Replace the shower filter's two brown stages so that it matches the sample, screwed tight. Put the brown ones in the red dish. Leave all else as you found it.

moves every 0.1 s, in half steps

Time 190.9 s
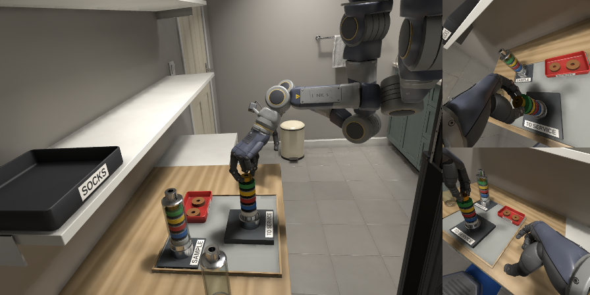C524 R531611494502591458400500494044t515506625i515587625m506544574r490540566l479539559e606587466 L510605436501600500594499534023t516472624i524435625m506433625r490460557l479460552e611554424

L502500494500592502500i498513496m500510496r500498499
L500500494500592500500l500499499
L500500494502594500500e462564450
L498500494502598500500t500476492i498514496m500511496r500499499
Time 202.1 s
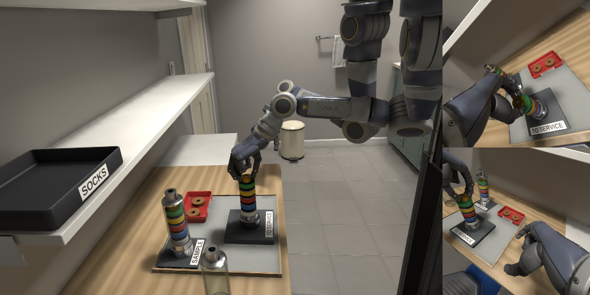C524 R531611494502591458400500494044t515506625i515587625m506544574r490540566l479539559e606587466 L510606436501600500600499493024t516472624i524435625m507433625r490458556l478458551e611565415

L500500494502600502500t498479493
L500500494502604500500
L498500494502608500500t499477492i498511497m499513495e414536472
L498500496502608500500t499476492
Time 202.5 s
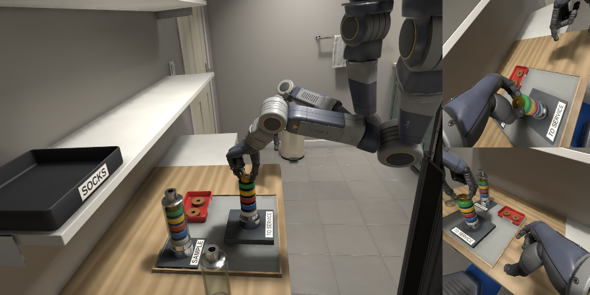C524 R531611494502591458400500494044t515506625i515587625m506544574r490540566l479539559e606587467 L510606436500600499565500424024t516473624i524435625m507433625r490457556l478458551e597576405

L498500496502608500500t499475491e400498512
L498500496502608500500
L498500496502608500500e396476518
L496498496502584500500t499487497i499505499m500507498
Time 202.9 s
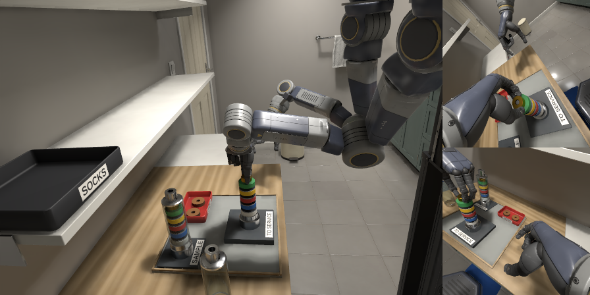C524 R531611494502591458400500494044t515506625i515587625m506544574r490540566l479539559e606587467 L511606436499600500487499401024t515473624i524435625m507433625r490457556l478458551e576574407

L496498496502540498500t500499500i500499500m500500501
Lt500502500i500499500m500499500
Lt499503500i500498500m500497500
Lt499503499i500497499m500496499
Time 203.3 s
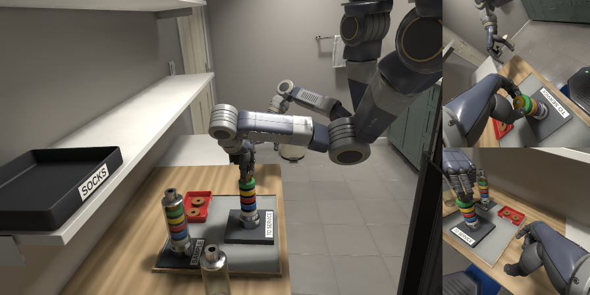C524 R531611494502591458400500494044t515506625i515587625m506544574r490540566l479539559e606587466 L510606436500600500470500405029t516475624i524433626m507431626r490457556l478458551e571572408

Lt499506500i500494500m500494500r500501502l500501501
Lt499504500i500494500m500496500r500504504l501503503
L502498498500486500500i500496500r500501505l500501504
L504500500500444500500i500499500r500501503l500501503
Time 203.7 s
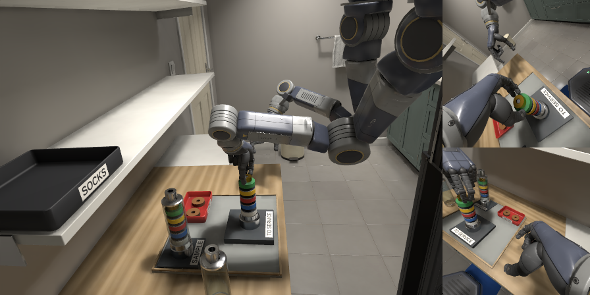C524 R531611494502591458400500494044t515506625i515587625m506544574r490540566l479539559e606587466 L510606436500600500474500403039t515480624i524426625m507426626r490459559l478460553e572573408

L504500500500406500500r500499504l501501506e586522488
L504498498500392500500
L504498496500392500500r500499503e598514480
L502500496500392500500r500500502
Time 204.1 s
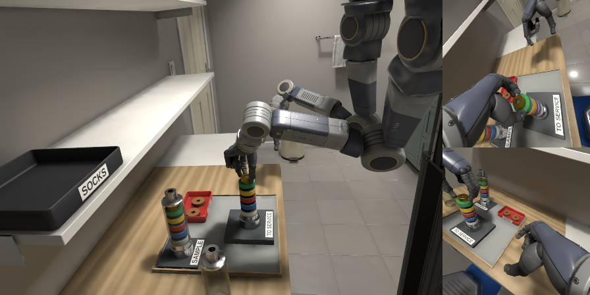C524 R531611494502591458400500494044t515506625i515587625m506544574r490540566l479539559e606587466 L510606436500600500549500413039t515480624i524427625m507426626r490458563l479461559e592577404

L500500500500392500500e586480512
L500498500500394500500r500501501
L502500500500396500500r500501501
L504500500500398498500
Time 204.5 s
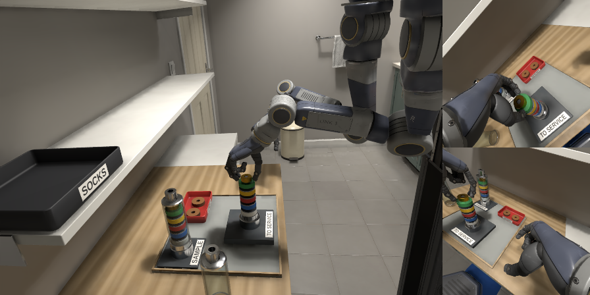C524 R531611494502591458400500494044t515506625i515587625m506544574r490540566l479539559e606587467 L510606436500600501597500476039t515480624i524427625m507426626r490459565l479461559e609570410

L504500502498400498500r500501501
L502500502498400498500
L500498500498400500500
L498496498498398500500
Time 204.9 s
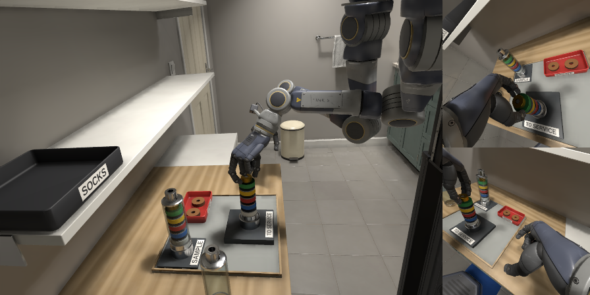C524 R531611494502591458400500494044t515506625i515587625m506544574r490540566l479539559e606587467 L510606436501600501587499549039t515480624i524427625m507426626r490460566l479461559e608557423

L498496498500394500500
L500496498500390500500e410446550
L500498496500390500500
L500498496500392500500
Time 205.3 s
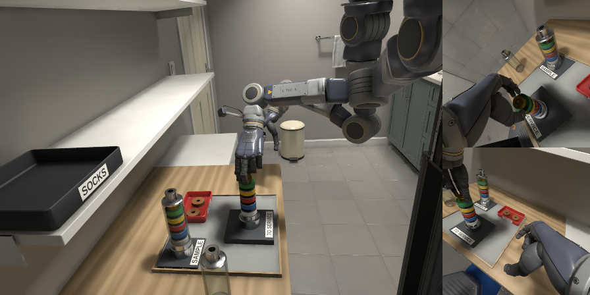C524 R531611494502591458400500494044t515506625i515587625m506544574r490540566l479539559e606587466 L510606436500600501522499597039t515480624i524427625m507426626r490460566l479461559e589547433

L500498496500392500500e384448514
L502498498502390500500
L502498498502392500500t500499500i500502500m500502500
L502500496500424498500t500490500i500510500m500506500
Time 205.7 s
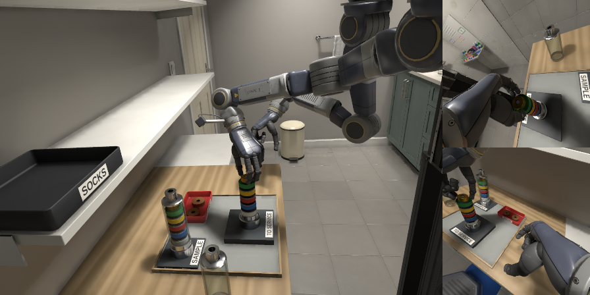C524 R531611494502591458400500494044t515506625i515587625m506544574r490540566l479539559e606587466 L510606436499600500443500582039t515480624i524427625m507427626r490460566l479461559e566537433

Li500505500
Lt500496500i500505500m500506500
Lt500502500i500503500m500506500
Lt500489497i499506499m499506498r500500499
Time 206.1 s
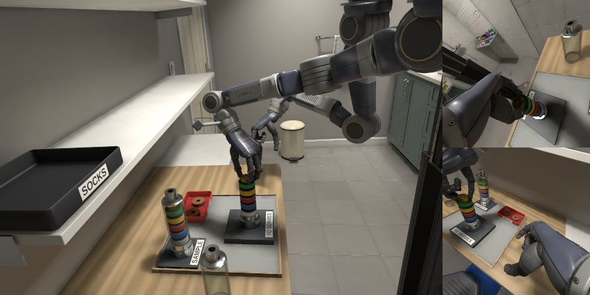C524 R531611494502591458400500494044t515506625i515587625m506544574r490540566l479539559e606587466 L510606436500600500433500574027t516475625i524434626m507432626r490460566l479461559e562536432

L502500498502502500500t502473491i498512496m499511495r500500497l500500498
L502500500502534502500t504460483i497518493m499517491e526504510
L502500500500578502500t503463484m499516492r500500497l501500497
L504498498500602500500m499517493r500500497l501499497
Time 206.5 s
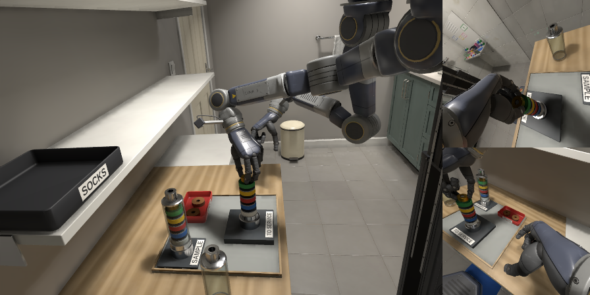C524 R531611494502591458400500494044t515506625i515587625m506544574r490540566l479539559e606587466 L510606436500600501457499590022t517472624i524436625m506433625r490460563l479461557e569538434

L506498498500610500500t502466486r500500497e610544500
L506498498500610502500t501468487i498516495m500515494r500500497l500500498
L506498496500610502500t499471489i498515495m500514494r500500497l500500498e612550472
L506500496498610502500t498474490i498513496m501512495l500500498
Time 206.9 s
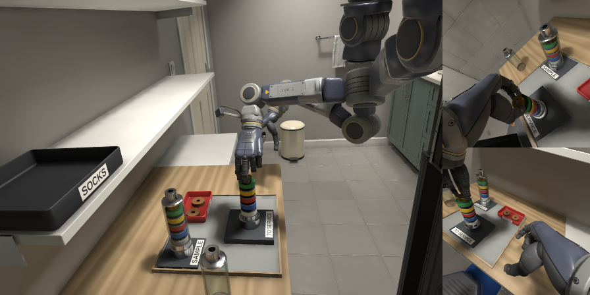C524 R531611494502591458400500494044t515506625i515587625m506544574r490540566l479539559e606587466 L510606436500600501537499593022t518472624i524436625m505434625r491460560l479461554e594549431

L504500496498610502500t497476492i498512496m501511496r500499498l500499498e590548454
L504500496500608500500t497478493i498511497
L504500494500604500500t497479493m500510496r499499498l500499499
L504500494500600502500t497480493i498510497r499499499l500499499
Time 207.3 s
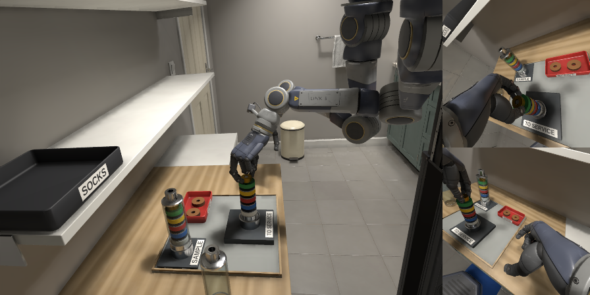C524 R531611494502591458400500494044t515506625i515587625m506544574r490540566l479539559e606588466 L510606437501600501593498536023t517472624i524435625m507433625r490459557l479460552e610558422

L502500494500596502500t497481494
L502500492500596502500t498479493i498511496r500498499l500499499
L500498492500598504500t499476492i498512496m499513495
L498498492500600502500t499475491i498513496
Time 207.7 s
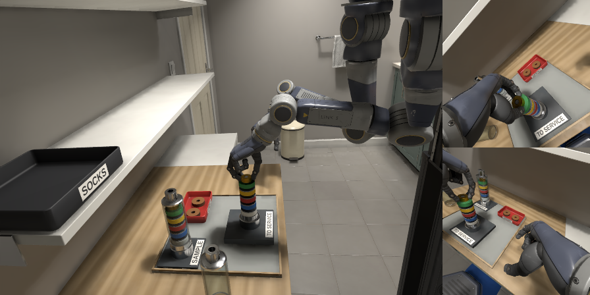C524 R531611494502591458400500494044t515506625i515587625m506544574r490540566l479539559e606588467 L510606437501600500593499464023t516472624i524436625m506433625r490458556l478458551e608569411

L498498494500604502500t499473490m499514495
L498498494502608502500e410530478
L496498494502610502500m500513495
L496500496502610502500t499474491e396492514
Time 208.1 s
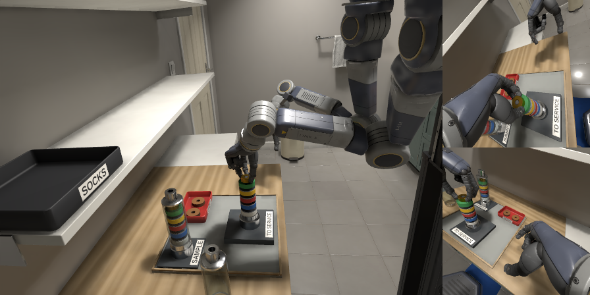C524 R531611494502591458400500494044t515506625i515587625m506544574r490540566l479539559e606587467 L511606436501600499539499408023t516472624i525436625m506433625r490457556l478458551e590576406

L496498496502610502500t499475491i497511496m500512495
L496498496502602502500t499481494i498508498m500509497
L496498496502564500500t499493498i499503499m500503499
L496498498t500501500i501500500m500499500
